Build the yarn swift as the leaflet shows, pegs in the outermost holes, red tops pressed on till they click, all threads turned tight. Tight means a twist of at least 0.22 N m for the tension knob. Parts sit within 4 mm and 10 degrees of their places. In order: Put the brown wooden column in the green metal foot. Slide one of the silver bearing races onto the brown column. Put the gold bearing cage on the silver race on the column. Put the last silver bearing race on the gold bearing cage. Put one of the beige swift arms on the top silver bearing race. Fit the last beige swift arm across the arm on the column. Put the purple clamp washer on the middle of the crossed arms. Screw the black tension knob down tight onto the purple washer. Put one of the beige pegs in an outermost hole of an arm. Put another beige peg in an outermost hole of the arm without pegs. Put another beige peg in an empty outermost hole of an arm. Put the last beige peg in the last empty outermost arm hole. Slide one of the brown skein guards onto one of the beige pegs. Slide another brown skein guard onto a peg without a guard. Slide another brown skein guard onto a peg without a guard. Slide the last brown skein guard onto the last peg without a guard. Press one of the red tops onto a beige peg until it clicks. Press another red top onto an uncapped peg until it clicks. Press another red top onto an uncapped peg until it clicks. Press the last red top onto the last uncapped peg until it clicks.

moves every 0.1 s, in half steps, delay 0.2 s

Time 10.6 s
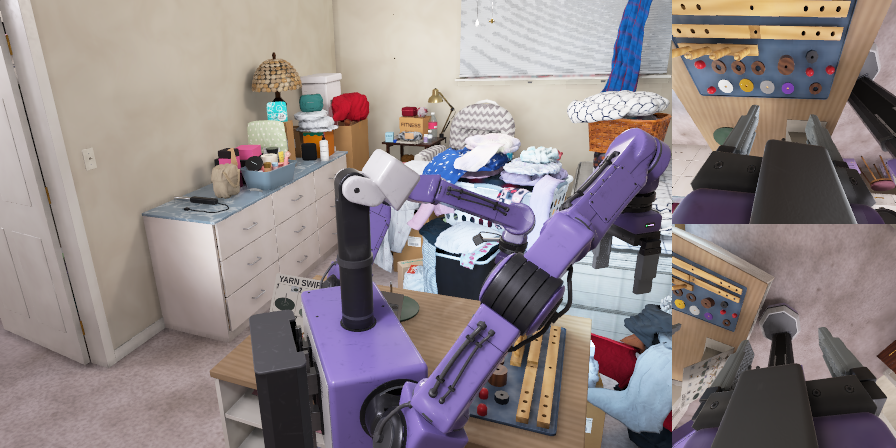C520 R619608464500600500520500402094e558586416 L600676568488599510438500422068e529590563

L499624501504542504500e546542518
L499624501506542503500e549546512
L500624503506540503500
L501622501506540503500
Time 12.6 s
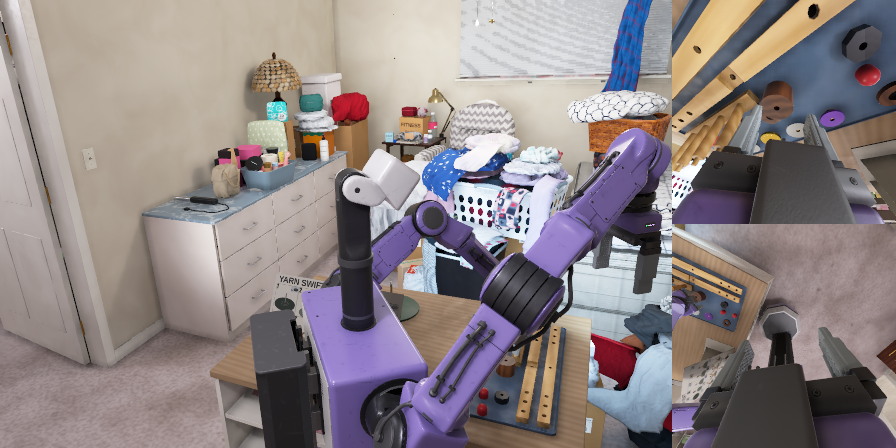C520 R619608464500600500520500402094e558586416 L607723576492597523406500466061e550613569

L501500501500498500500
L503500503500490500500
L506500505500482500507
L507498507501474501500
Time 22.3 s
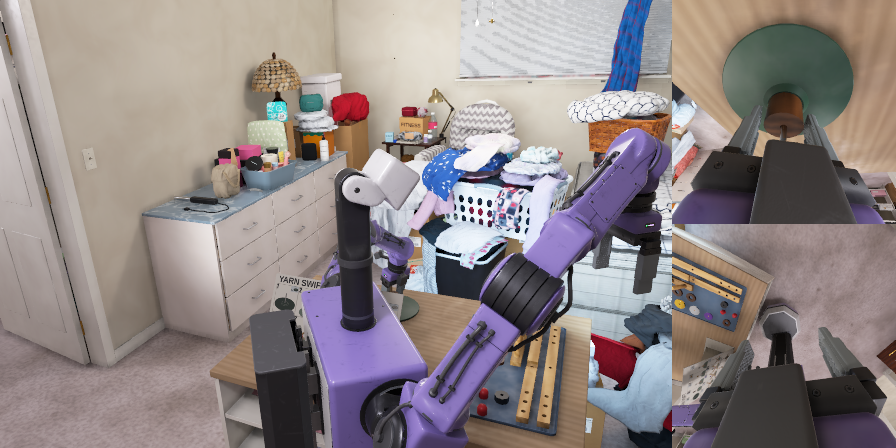C520 R619608464500600500520500402094e558586416 L537728681486597521418500443061e507635606

L527436465500508500500
L544436440500512500500e489428479
L560460419500516500500
L573490412499518501500
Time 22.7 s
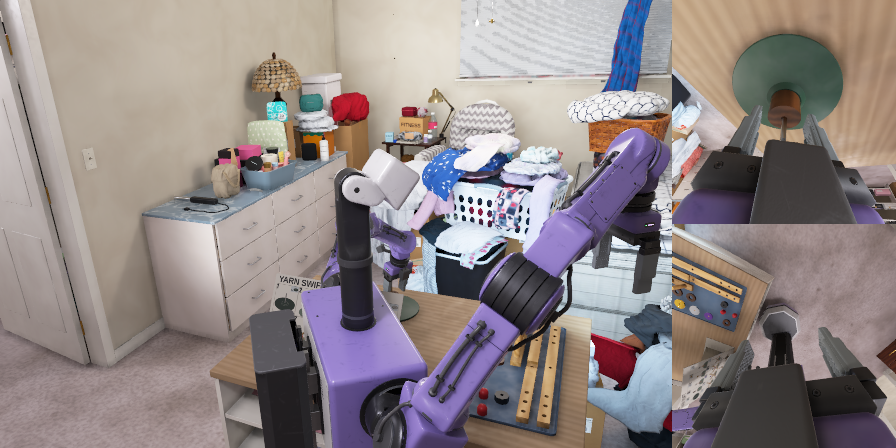C520 R618608464500600500520500402094e558586416 L542717673488597522414501449061e505625603

L581514411499520501500
L587522414499520501500
L591524418499522499500
L594522421499522499503
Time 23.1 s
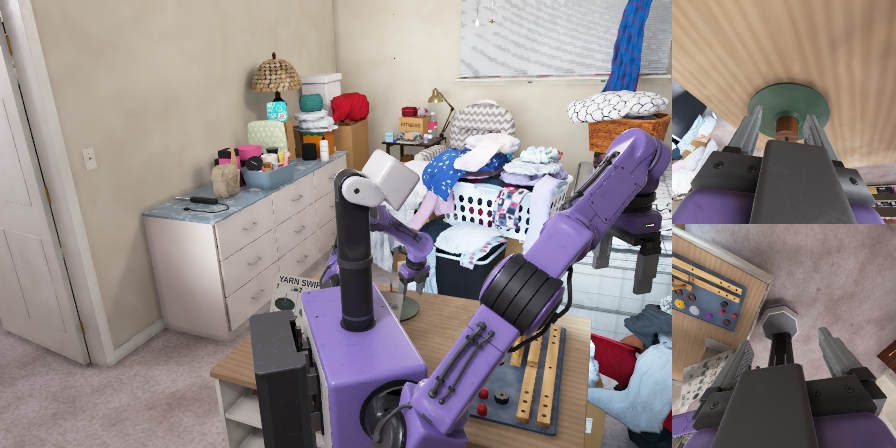C520 R619608464500600500520500402094e558586416 L555719659490597523409500458061e511617599

L597522426499522499500e556508486
L602522430500520500500e560516485
L606524437500520500500e564524483
L608524441499520499500e568528479
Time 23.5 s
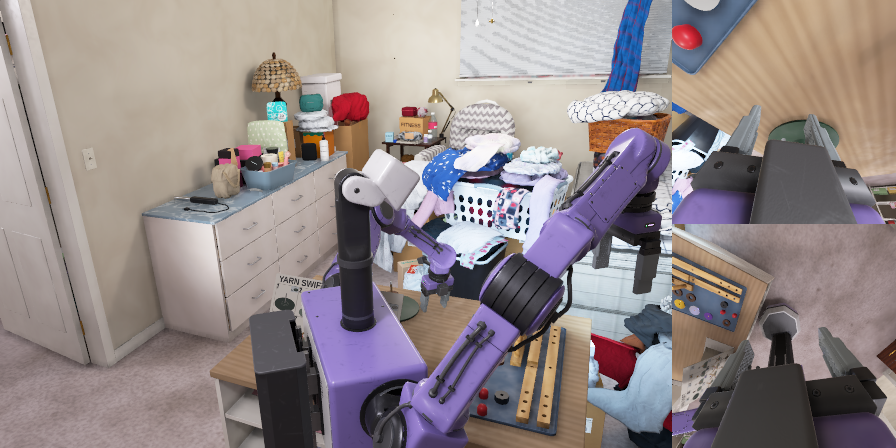C520 R618608464500600500520500402094e558586416 L573723644493597524404500472064e522618596

L610522448499520499500
L610520454500520497500
L600518462500518497500
L582516469500516497500
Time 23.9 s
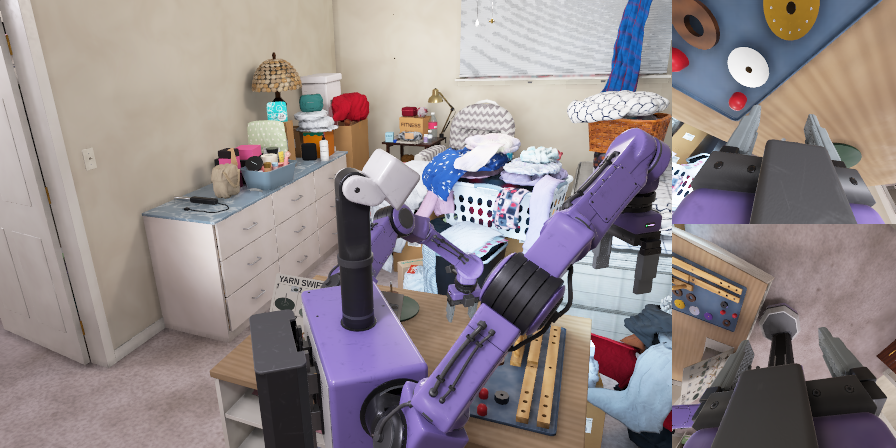C520 R619608464500600500520500402094e558586416 L594728634496597524401500484064e535624591

L550508484
L521502495
hold
L500498500500500500500
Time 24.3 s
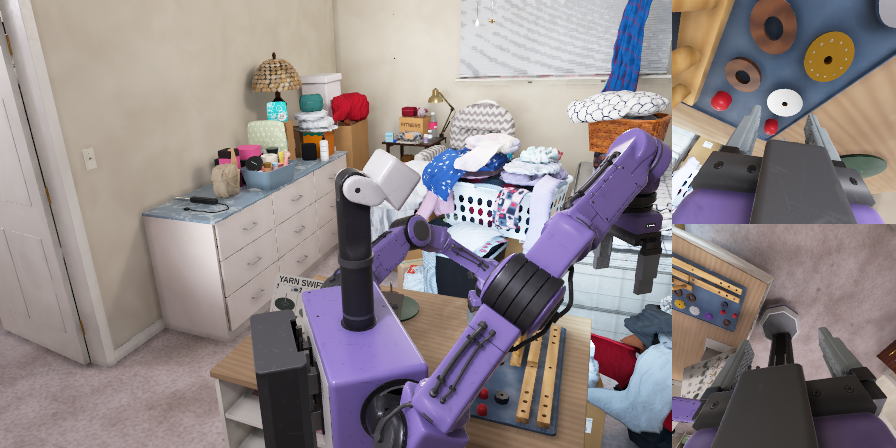C520 R619608464500600500520500402094e558586416 L605730630498597524400500491064e542630588

hold
hold
L500514503
L497526506
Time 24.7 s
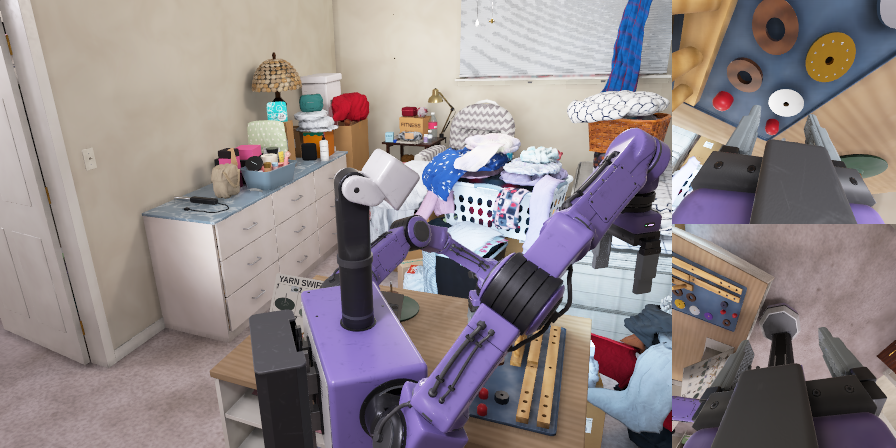C520 R619608464500600500520500402094e558586416 L605730630498597524400500491064e542630587

L496532504
L499526501
L499518499
L501510499
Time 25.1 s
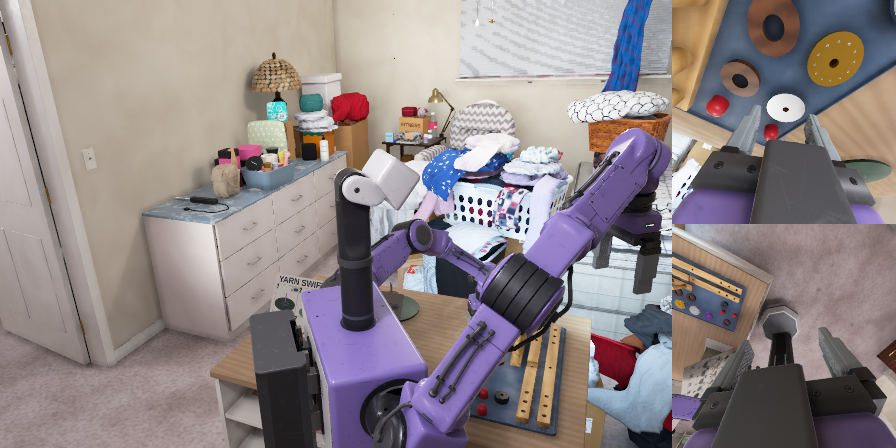C520 R619608464500600500520500402094e558586416 L605735631498597524400500491064e543633587

hold
L500500500
hold
L499500501500500500476
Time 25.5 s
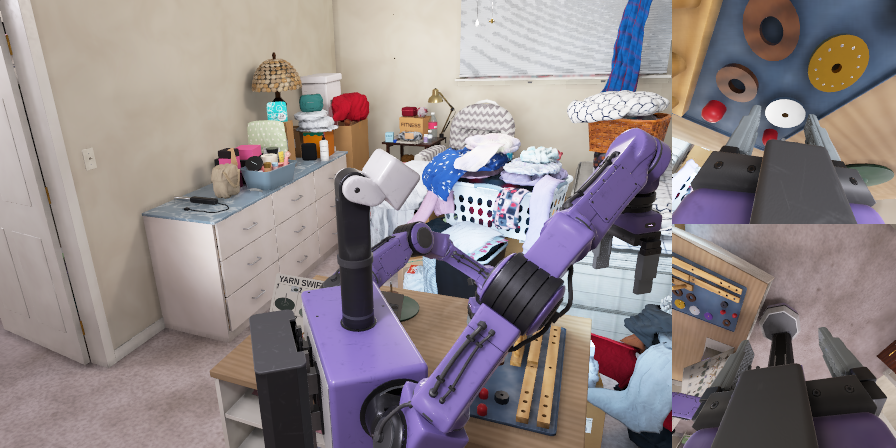C520 R619608464500600500520500402094e558586416 L605736630498597524400500491064e544634587

L500500500
hold
hold
hold
hold
